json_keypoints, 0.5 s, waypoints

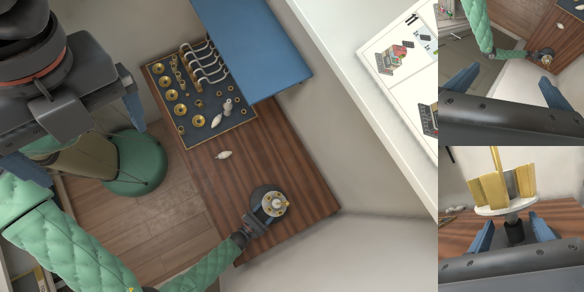R 853 -437 82, 78 63 0, 63 -78 0, 64. L 465 -316 932, -6 -28 -96, 83 51 -20, 110. Base. Camera 601 -399 1215, 5 24 -97, 99 -11 2
{"right": {"points": [759.2, -512.4, 81.9, 826.3, -404.4, 82.0, 879.1, -470.0, 82.2]}, "left": {"points": [472.4, -281.8, 1047.1, 519.6, -282.3, 919.1, 411.3, -349.2, 945.4]}, "base": [0.0, 0.0, 0.000]}

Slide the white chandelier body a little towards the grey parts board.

{"right": {"points": [785.8, -490.7, 82.1, 853.3, -382.9, 82.0, 905.9, -448.6, 82.1]}, "left": {"points": [470.6, -282.4, 1047.5, 517.8, -282.9, 919.4, 409.5, -349.8, 945.8]}, "base": [0.0, 0.1, 0.000]}
